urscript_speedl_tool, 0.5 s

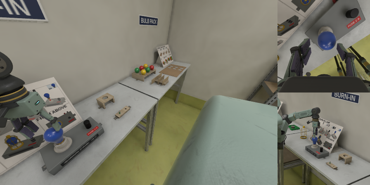R -352 308 208, 0 100 0, 98 0 21, 71. Base. Camera 485, 0 57 82, 100 0 0

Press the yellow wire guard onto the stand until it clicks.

speedl(in_tool([-0.091, -0.220, -0.055, 0.00, 0.00, -1.19]), a=5)
rq_move(153)
set_base([0.000, 0.000, 0.000])
